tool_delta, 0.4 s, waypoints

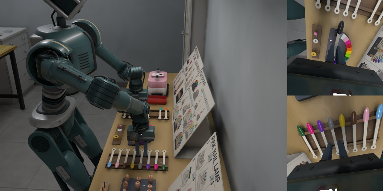R -17 740 1052, 1 100 0, -100 1 8, 20. L -42 679 1304, 1 100 1, 100 -1 -8, 8. Base. Camera 781, 0 41 91, 100 1 0

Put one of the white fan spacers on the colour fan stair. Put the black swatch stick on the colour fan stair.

R497501509 L500500552500500500492 B500500500
